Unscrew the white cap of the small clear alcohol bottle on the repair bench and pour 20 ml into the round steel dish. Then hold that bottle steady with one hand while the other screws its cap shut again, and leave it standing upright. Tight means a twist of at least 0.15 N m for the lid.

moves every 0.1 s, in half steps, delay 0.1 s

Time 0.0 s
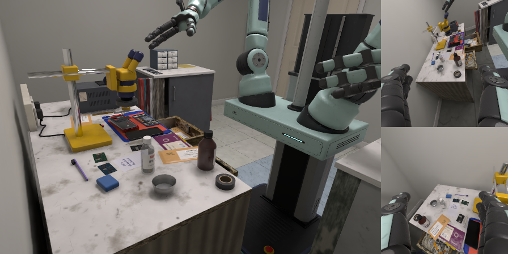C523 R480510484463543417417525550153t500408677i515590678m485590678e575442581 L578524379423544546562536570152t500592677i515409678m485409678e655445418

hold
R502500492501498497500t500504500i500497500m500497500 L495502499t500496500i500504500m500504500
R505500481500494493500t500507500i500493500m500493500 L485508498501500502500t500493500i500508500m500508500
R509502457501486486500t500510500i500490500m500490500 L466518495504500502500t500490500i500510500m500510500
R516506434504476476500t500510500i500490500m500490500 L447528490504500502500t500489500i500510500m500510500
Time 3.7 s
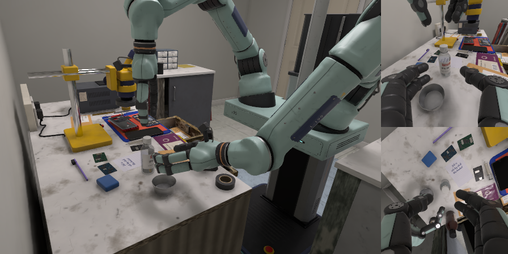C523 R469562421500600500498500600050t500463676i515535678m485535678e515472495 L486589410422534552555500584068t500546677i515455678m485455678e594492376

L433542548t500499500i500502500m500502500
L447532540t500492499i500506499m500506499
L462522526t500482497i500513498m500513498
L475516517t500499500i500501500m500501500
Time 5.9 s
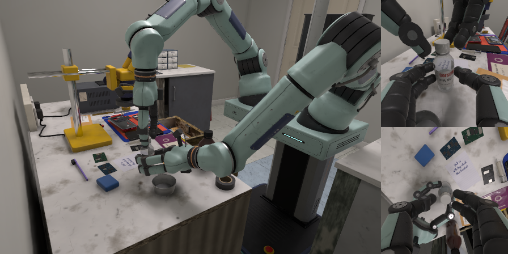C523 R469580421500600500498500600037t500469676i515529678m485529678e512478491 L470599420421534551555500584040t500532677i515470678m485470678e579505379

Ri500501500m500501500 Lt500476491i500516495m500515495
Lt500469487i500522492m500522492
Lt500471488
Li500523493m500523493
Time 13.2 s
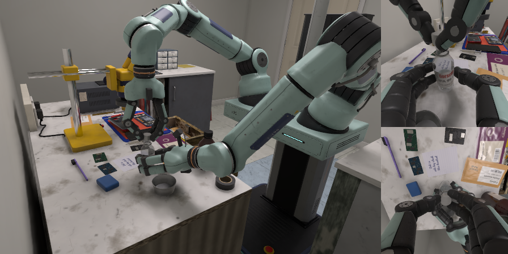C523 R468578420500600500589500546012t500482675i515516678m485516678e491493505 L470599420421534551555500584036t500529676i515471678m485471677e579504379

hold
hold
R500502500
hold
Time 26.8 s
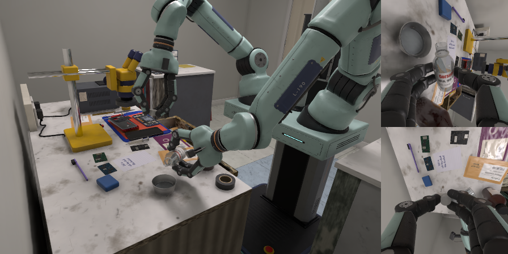C523 R472559426485596477587524543012t500481676i515515677m485516678e494476528 L492593416436557552454418534036t500529676i515471678m485471678e587480389

hold
hold
hold
hold
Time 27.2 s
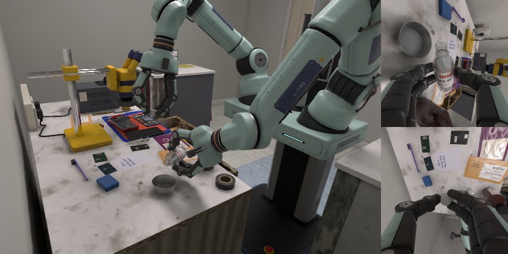C523 R472559426485596477587524543012t500481676i515515677m485516678e494476528 L492593416436557552454418534036t500529676i515471678m485471678e587480389

hold
hold
hold
L500496500497502502500
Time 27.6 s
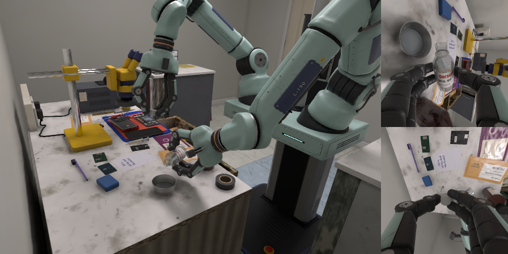C523 R472559426485596477587524543012t500481676i515515677m485516678e494476528 L492593416436557552454418534036t500529676i515471678m485471678e587480389

L498492501494504506500
L497488502488504512500
L494484501483506515500
L490480504478508521500
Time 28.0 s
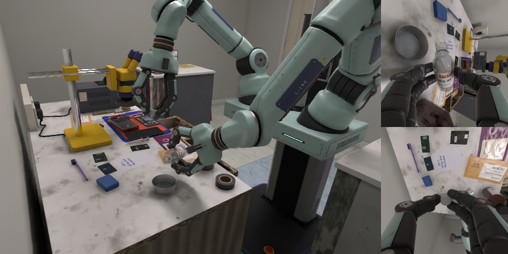C523 R472559426485596477587524543012t500481676i515515677m485516678e494476528 L492591416435557550460418541036t500529676i515471678m485471678e588480388

L487478506474508523500
L488480503474508523500
L488480503475510525500
L486482504475510525500
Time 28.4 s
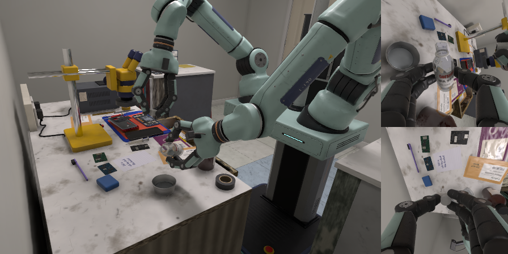C523 R472559426485596477587524543012t500481676i515515677m485516678e494476528 L489587416429554544476422557036t500529676i515471678m485471678e592478387

L484484505475510525500
L484484505475512525500
L486486504475512525500
L484488505475512525500
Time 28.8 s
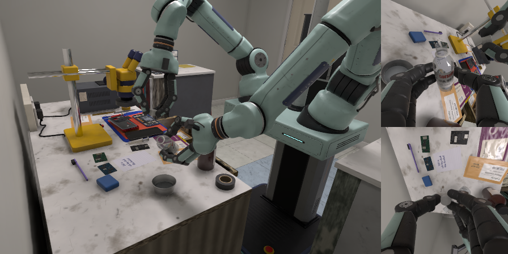C523 R472559426485596477587524543012t500481676i515515677m485516678e494476528 L486584417423549541494431572036t500529676i515471678m485471678e594479385

L484490505475512525500
L482492504475514525500
L482494504476514522500
L482496504476514522500
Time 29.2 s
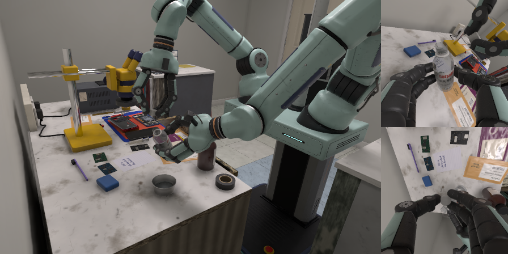C523 R472559426485596477587524543012t500481676i515515677m485516678e494476528 L482582418419543540512446583036t500529676i515471678m485471678e593481384

L482498504476516522500
L482504504476518522500
Ri500486495 L479506504476520522500
L479510504476520519500
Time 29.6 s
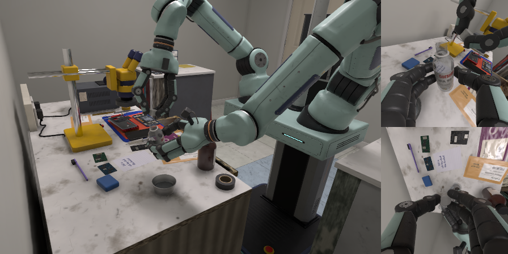C523 R472559426485596477587524543012t500481676i515515677m485516678e494476528 L478582419418538542530465589036t500529676i515471678m485471678e590484383

L479514504476520519500
L479520504476520519500
L479528504476520519500
L480548503479518515500
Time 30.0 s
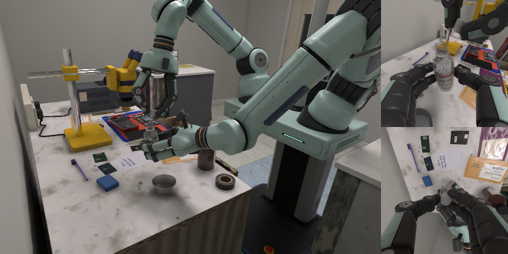C523 R472559426485596477587524543012t500481676i515516678m485516678e494476528 L473585420420535548546486587036t500529676i515471678m485471678e586491382

L483562503482514513500
L489558502489508509500
L497542502
L500524500
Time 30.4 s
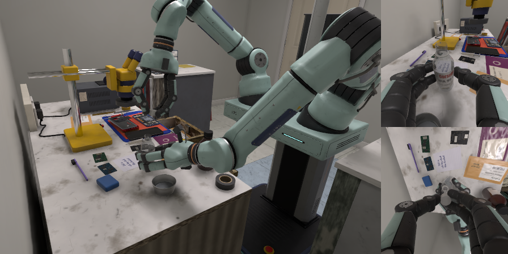C523 R472559426485596477587524543012t500481676i515516678m485516678e494476528 L470596420421534552555500584036t500529676i515471678m485471678e581502379

L502512499
L502504499
hold
hold
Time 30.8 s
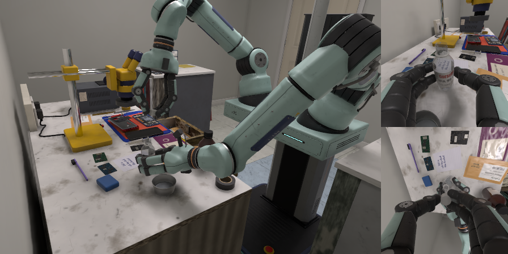C523 R472559426485596477587524543012t500481676i515516678m485516678e494476528 L470599420421534551555500584036t500529676i515471678m485471678e580505378

R499508498
R498520497
R494536494
R492546491
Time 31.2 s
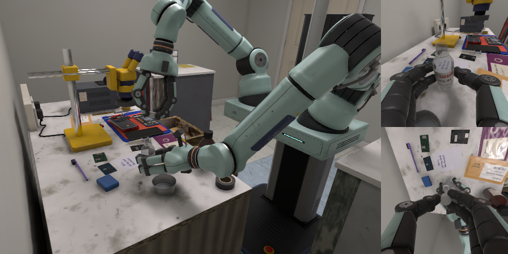C523 R472562425485596477587524543012t500481676i515516678m485516678e493476528 L470599420421534551554500584036t500529676i515471678m485471678e580505379

R491550489498500501500
R493548488
R493540493
R494530494
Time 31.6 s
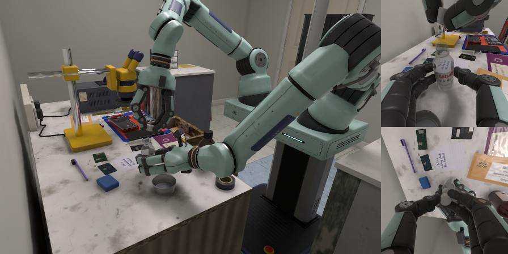C523 R470572423485596477587524543012t500481676i515516678m485516678e491481525 L470599420421534551554500584036t500529676i515471678m485471678e580505379

R496518498e491516496
R499512498
R500510500
R501510497
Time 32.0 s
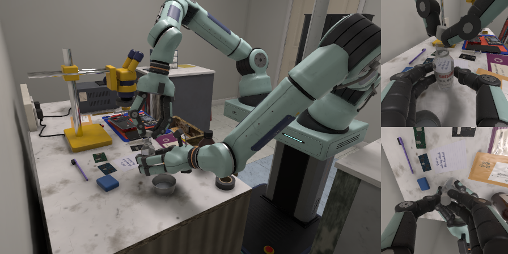C523 R470576423485596477587524543012t500481676i515516678m485516678e489484524 L470599420421534551554500584036t500529676i515471678m485471678e580505379

R498508497
R496504493
R495502491502500499500
R494502490505500497500
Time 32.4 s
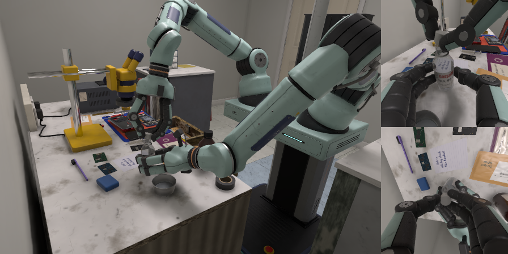C523 R469578422485596477587524543012t500482676i515516678m485516678e489485523 L470599420421534551554500584036t500529676i515471678m485471678e580505379

R492502491510500494500
R492502491517500490500t500521491i500483493m500482493
R493502493520500487500t500523489i500481491m500480491
R495502491521500485500t500525488i500479490m500478490
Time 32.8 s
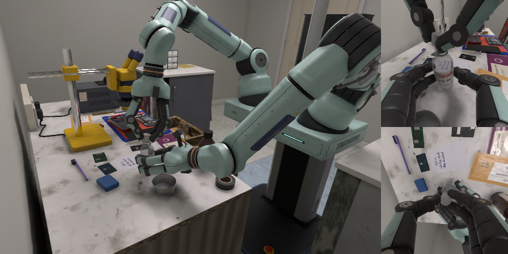C523 R468578420491599486588515545012t500482676i515516678m485517678e489488517 L470599420421534551554499584036t500528676i515470678m485471678e580505379

R495504496520500487500
R498506497517500490500i500479491
R500508500510500494500
R502508503
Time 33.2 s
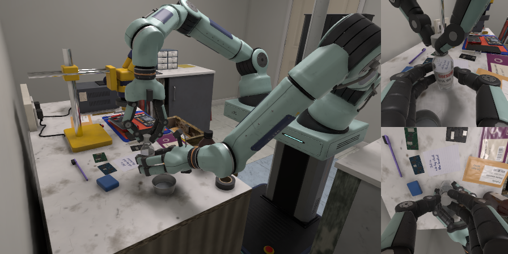C523 R468579420500600499589501546012t500482676i515516677m485516678e491493506 L471599420421534551554499584036t500528675i515470678m485471678e580505379

hold
R501502502
hold
hold
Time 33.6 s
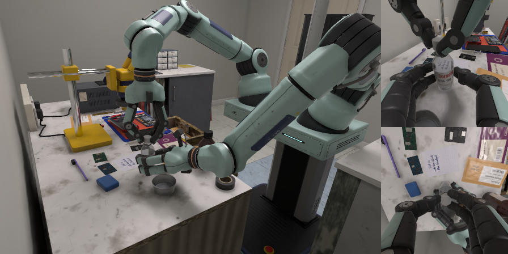C523 R468580420500600500589500546012t500482676i515515677m485516678e491493505 L471599420421534551554500584036t500529676i515470678m485471678e580505379

hold
R500500500500516500500
R500500500500536500500
R499500503500560500500e514482492
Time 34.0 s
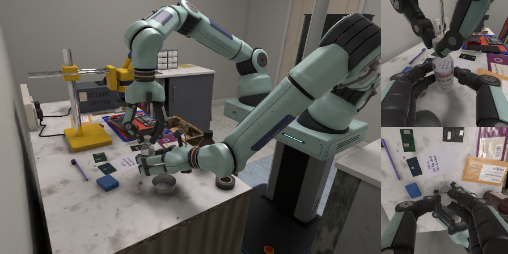C523 R468580420500600500592500539012t500482676i515515677m485516678e491493505 L471599420421534551554500584036t500529676i515470678m485471678e580505379

R499500503500578500500e530464484
R501500502500590500500e541454475 L500500500
R501500502500594500500e548454471
R501500502500594500500e553456468
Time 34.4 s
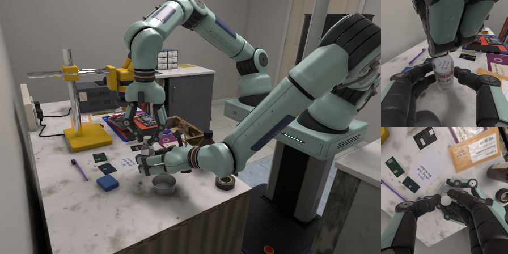C523 R468580421500600500598500482012t500482676i515515677m485516678e496487502 L471599420421534551555500584036t500529676i515470678m485471678e580505379

R502498503500594500500e549464470
R501498502500592500500 Lt500473490i500524492
R501498502500590500500
R501498502500590500500
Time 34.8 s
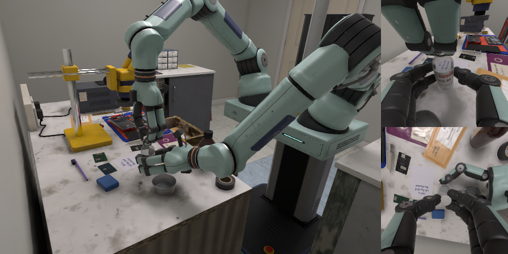C523 R469580421500600500566500425012t500482676i515515677m485516678e506480496 L470599420421534551555500584036t500529676i515470678m485471678e580505379

R503500501500592500500
R503500501500592500500
R503498501500592500500
R503498501500592500500
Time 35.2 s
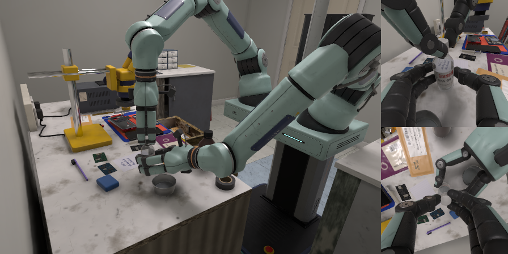C523 R469580421500600500506500400012t500482676i515516677m485516678e509479494 L470599420421534551555500584036t500529676i515470678m485471678e580505379

R502500499500594500500
R502500499500594500500
R503500498500594500500
R503498498500596500500
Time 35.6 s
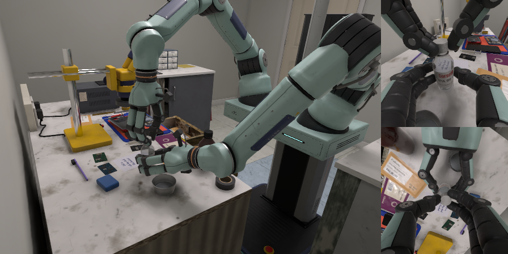C523 R469581421500600500441500419012t500482676i515515677m485516678e513477491 L470599420421534551555500584036t500529676i515470678m485471678e580505379

R502498499500596500500
R501498497500596500500
R501500497500596500500
R501500497500596500500
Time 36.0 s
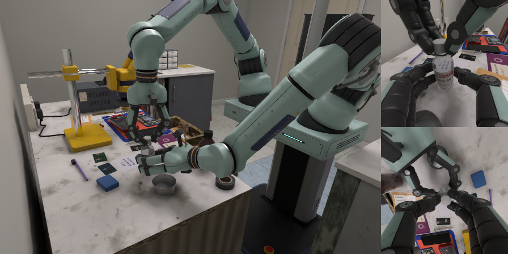C523 R470581421500600500403500476012t500482676i515515677m485516677e518476487 L470599420421534551555500584036t500529676i515471678m485471678e580505379

R501498497500598500500
R499498498500600500500
R499498498500598500500
R499498498500588500500
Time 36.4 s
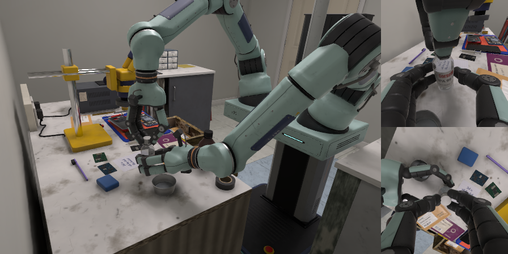C523 R470581420500600500411500545012t500482676i515515677m485516677e523477482 L470599420421534551555500584036t500529676i515471678m485471678e580505379

R499500498498576501500
R499498498498560501500 L500500500500500500500
R500498500500546500500
R499498498500540500500
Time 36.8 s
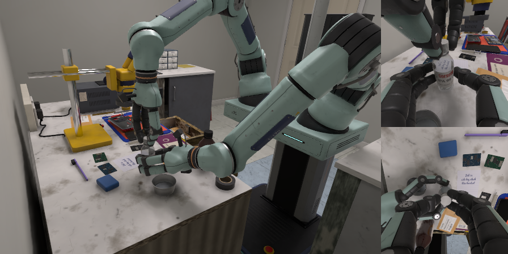C523 R469581420500600500444500583012t500482676i515515677m485516677e527478479 L471599420421534552555500584036t500529676i515470678m485471678e580505379

R499500498500540500500
R498498501499540498500
R500498500497538499500
R500498500498530501500
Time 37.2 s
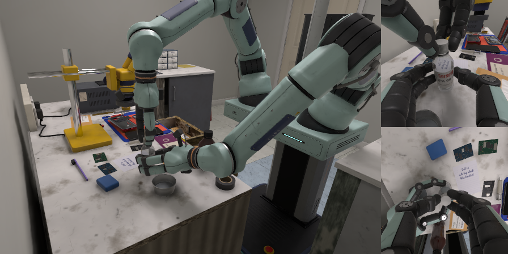C523 R469581420500600500469500595012t500482676i515515677m485516677e529479477 L471599420422534552555500583036t500529676i515470678m485471678e580505379

R500498500500520500500
R500500500500516500500
R500500500500516500500
R500498500500494500500 L500498500500500500500
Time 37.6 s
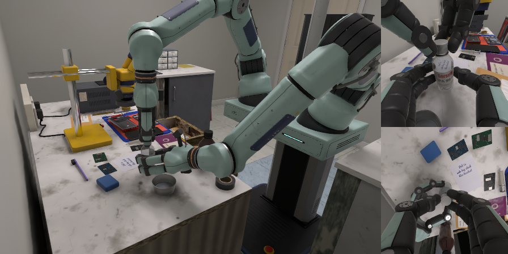C523 R469581420500600500483500599012t500482676i515514677m485517678e530479476 L471599420422534552555500583036t500528676i515470678m485470678e580505379

hold
hold
hold
hold
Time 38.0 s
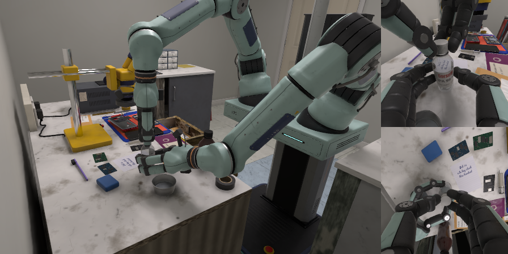C523 R469581420500600500478500598012t500482676i515514677m485517678e530479476 L471599420422534553556500583036t500528676i515470678m485470678e580505379

R500500500t500513495i500490497m500488496 L500500500t500486496i500513496m500512497
Rt500501500i500499500m500499500 Lt500501500i500501500m500501500
Rt500499500i500501500m500501500 Li500499500m500499500
hold
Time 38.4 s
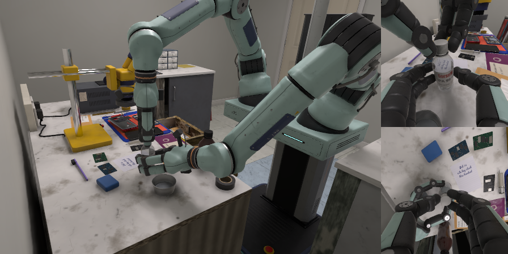C523 R469581420500600500479500598014t500480677i515515678m485518678e530479476 L471599420422534553556500583038t500530676i515469679m485469679e580505379

Rt500500499i500501499m500500499 Lt500500499i500499500m500499500
Rt500500499m500500499 Lt500501500
Rt500496500i500506500m500504500 Lt500505500i500495500m500496500
Rt500490500i500513500m500509500 Lt500510500i500492499m500491499
